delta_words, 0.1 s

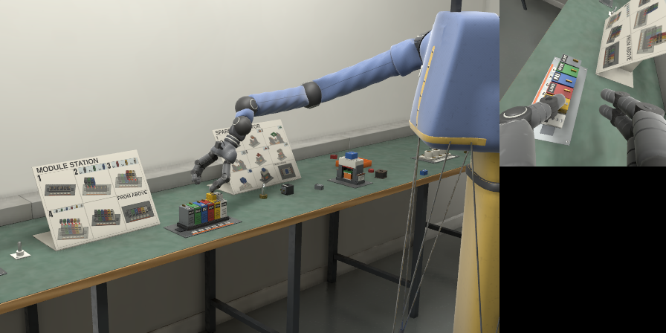R -164 704 2443, -53 77 -35, -76 -24 60, 61, tips 0 -42 177, 15 41 178, -15 41 178. Base. Camera 853, 0 25 97, 100 -1 0

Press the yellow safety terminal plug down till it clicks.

R down 9 tipaway 0 close 1t500500500i500501500m500500500 B500500500
